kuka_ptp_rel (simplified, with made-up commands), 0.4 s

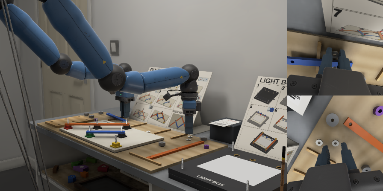R joints 14 28 68 0 -96 30, 588 -341 886, 0 0 -100, -70 -72 0, 28. L joints -10 35 53 0 -88 10, 625 118 868, 0 0 -100, -1 -100 0, 16. Torso joints 752. Base. Camera -429 -1256 1248, 64 75 -16, 76 -65 -1

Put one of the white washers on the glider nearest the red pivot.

L: PTP_REL {A1 -3.36, A2 -9.34, A3 20.54, A4 0.00, A5 -11.19, A6 3.37}
L: GRIP(0.0)
